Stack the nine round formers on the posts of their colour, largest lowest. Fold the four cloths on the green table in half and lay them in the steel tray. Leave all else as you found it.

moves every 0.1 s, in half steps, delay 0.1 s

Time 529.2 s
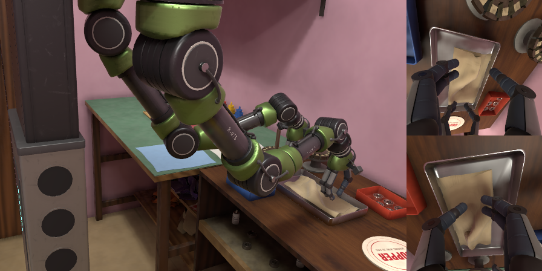C521 R621654533500600500412500452025t500478645i512520646m488521647e543607464 L599643571518598510577479560056t500537645i512465647m488464647e494615531

hold
R497494497
hold
hold
hold
hold
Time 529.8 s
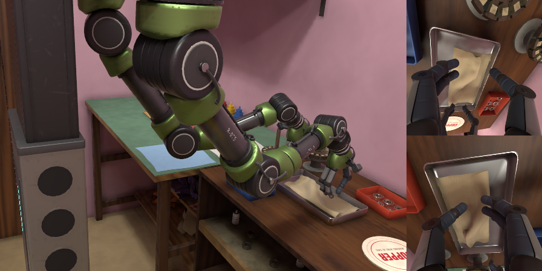C521 R620652532500600500412500452025t500478645i512520646m488521647e542608463 L599643571518598510577479560056t500537645i512465647m488464647e494615531

R496500496t500497500i500504500m500503500 L497504495500502503500t500496500i500505500m500504500
R494504492 L495510488497502506500t500488500i500511500m500512500
R489508488500500497500t500497500m500503500 L495518479496504510500t500495499i500504499m500504499
R488510484 L494524476495506512500t500498500i500503500m500502500
R485512481 L493528472494508513500t500498500i500501500m500501500
R485514481 L493532472492508515500t500490498i500508498m500507499
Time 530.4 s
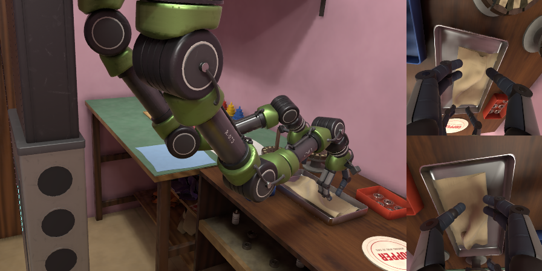C521 R618654530501600500412501452032t500475645i512524646m488524647e541610462 L598647568513599508580485559043t500531645i512471647m488470646e495615531

R488516484501500499500 L494532471492508515500t500498500i500503500m500503500
R489518485 L494534471492508515500t500499500i500502500
R491520489 L494536476494506513500t500492498i500507499m500506499
R492520490 L495538482495504509500t500499501i500501501m500502501
R494520495 L495538490t500496499i500504499m500504499
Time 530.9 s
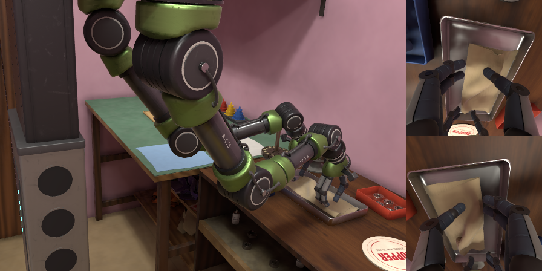C521 R616658527502600501412502452032t500475645i512524646m488524647e538613459 L597655562503600502584497555028t500522644i512478646m488476646e497614530

R496520496 L497536495t500504502i500497501m500499501
R499514499 L497528497
R499510499 L499518499t500503501
hold
R499502499
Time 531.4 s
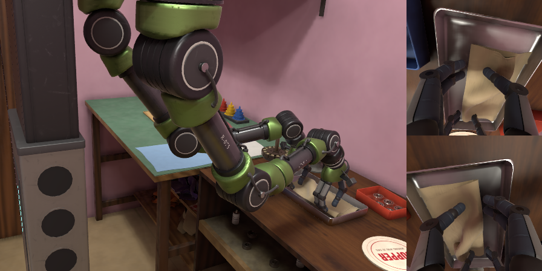C521 R616661526502600501412502452032t500475645i512524646m488524647e537614458 L596661561501600501584498554032t500525646i512476647m488476647e497614530

L497500500
hold
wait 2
R497504500 L499504499
R497512500 L499512499
R497516500 L499516499500502500500
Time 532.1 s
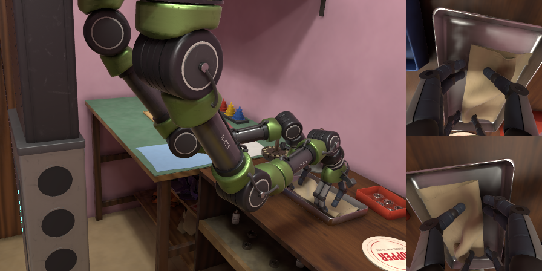C521 R616662526502600501412502452032t500475645i512524646m488524647e537614458 L596662561502600501584498554032t500525645i512476647m488476647e497614530

R499514499 L499514499
R499510499 L500510500
R499510499
R499508499
R499506499 Lm500499500
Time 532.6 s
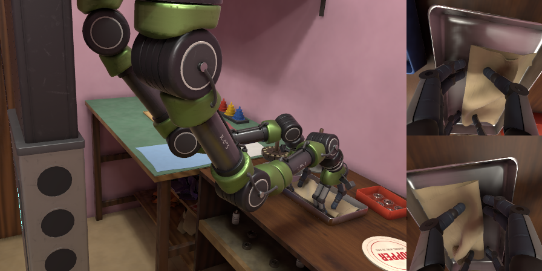C521 R616664527502600501412502452032t500475645i512524646m488524646e537614458 L596664561502600501585498553032t500525645i512476646m488476647e497614530

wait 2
R499506499i500500501 L497506500
hold
Rm500501501
Rt500504500i500496500m500497500 Lt500496500i500504500m500503500
Ri500495500m500495500 Lt500495500m500504500
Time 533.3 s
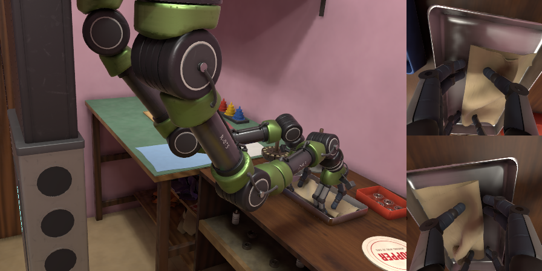C521 R616664527502600501412502452032t500475645i512524646m488524646e537614458 L596664561501600501585498553032t500525645i512476646m488476646e497614530

R499504499t500505500 L499504499t500495500i500504500
Rt500504500i500495500m500495500 Lt500495500i500504500m500504500
Rt500504500i500495500m500496500 Lt500495500i500504500m500504500
Rt500504500m500496500 Lt500495500i500504500
Rt500504500i500495500m500496500 L497504500t500495500i500504500m500504500
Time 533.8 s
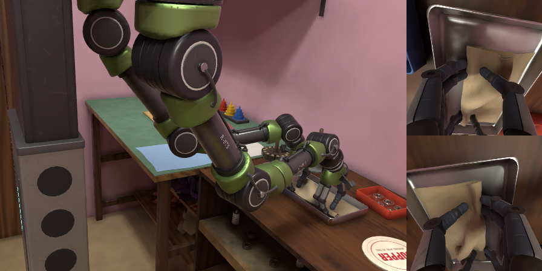C521 R616664527502600501412502452019t500481645i512517646m488518646e537614458 L597664561502600501584498553020t500518645i512480646m488481646e497614530

Rt500504500i500495500m500495500 Lt500495500i500504500m500504500
R499506499t500504500 Lt500495500i500504500
Rt500505500i500495500m500495500 Lt500495500i500504500m500504500
R499504499t500505500i500495500m500496500 Lt500495500i500504500m500504500
Rt500505500m500496500 Lt500494500i500504500m500504500
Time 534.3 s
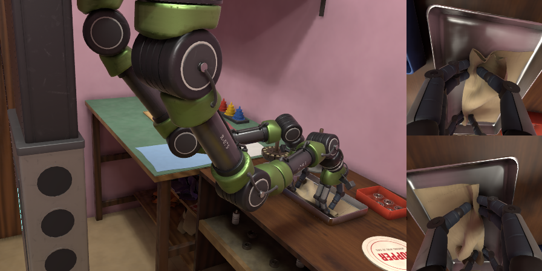C521 R616664527502600501412502452010t500486645i512513646m488513646e537614458 L597664561502600501584498553012t500513646i512484646m488485646e497614530

Rt500505500i500495500m500495500 L497506500t500494500i500505500m500505500
Rt500505500i500495500m500495500 Lt500494500i500505500m500505500
Rt500505500i500495500m500495500 L496506499t500494500i500505500m500505500
Rt500506500i500495500m500494500 Lt500494500i500505500m500506500
Rt500501499i500494499m500494499 Lt500499499i500506499m500507499
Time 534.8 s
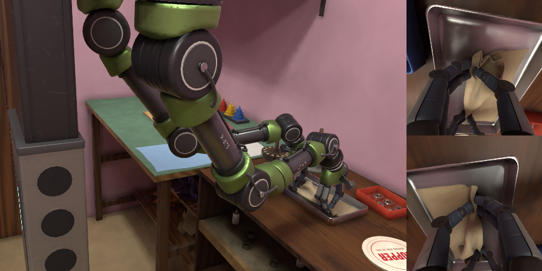C521 R616664527502600501412502452001t500490646i512507647m488509647e537614458 L597664561502600501585497553001t500506647i512488647m488489648e497614530

Ri500493499m500493499 Li500507499m500503499
Rm500492499 L496506499i500508499
R500506497 Li500507499
Rt500508497i500495497m500495497 Li500507499
R500504497t500517492i500489494m500489494 L499506501i500503499m500502499
Rt500524488i500484491m500484491 Lt500489495i500509496m500508497
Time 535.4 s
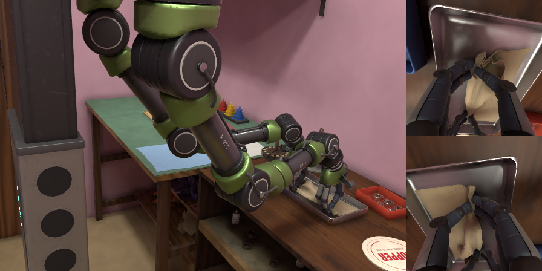C521 R616664527502600501412502452000t500487647i512503648m488505648e537614458 L596664561502600501584498553000t500509647i512493648m488490647e497614530

Rt500525487i500483491m500483491 Lt500482491i500514493m500514494
Ri500483491 Lt500477486i500519490m500518491
Lt500477487
hold
hold
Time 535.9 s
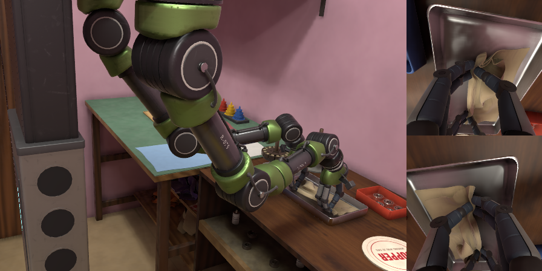C521 R616664527502600501412502452000t500489646i512503647m488504646e537614458 L597664561502600501585498553000t500508646i512493647m488491647e497614530

hold
R501496499 L499498501
R503488500500500497500 L500490503501500499500
R506476503503500494500 L503476505504500496500
R507464504504500493500 L506464505507500493500
R507456504505500491500 L506456505508502491500
R509452505505500488500 L506452505507502490500
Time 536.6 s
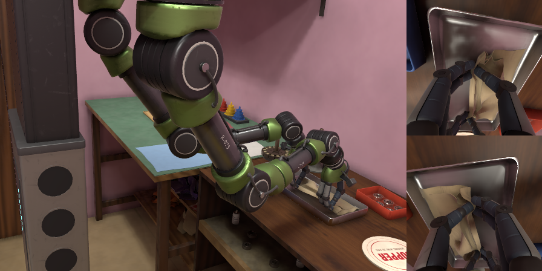C521 R617661527504600502412505452000t500491646i512503646m488503646e537614458 L598661562504600503584495553000t500508646i512493647m488491647e496614530

R509452508505500488500 L507452507507502490500
R510452509507500490500 L510454509505502491500
R512454511507500490500 L513454509505502491500
R513454509507500490500 L513454509507502490500
R515454511505498488500 L513454509507500490500
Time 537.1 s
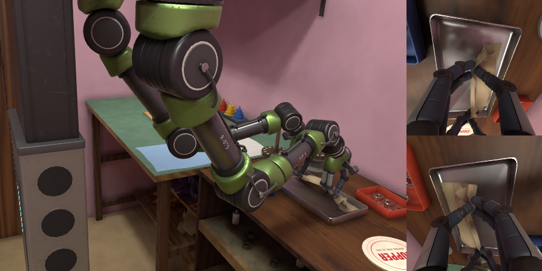C521 R619651529512599507413514452000t500491645i512503646m488503646e536614458 L600651564511599507585487552000t500508646i512493647m488491647e496614530

R516454512505498488500 L515454511507500490500
R515454513505500488500 L516454512507502490500
R516456515505500491500 L516456515507502490500
R516458515505500491500 L519458515507502490500
R519458515507500490500 L521458516507502490500
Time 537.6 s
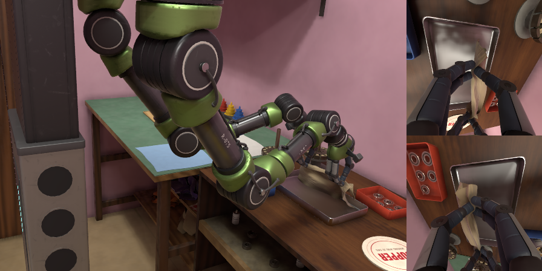C521 R623641532520597510415522452000t500491645i512503646m488503646e537613459 L604641566519598511584478550000t500508646i512493647m488491647e497613530

R522460514507500490500 L522460514507502490500
R525460517507500490500 L524462516507502490500
R528464517507500490500 L526464516507500490500
R528468517505500488500 L528466517507500490500
R526470516505498488500 L526472516507502490500
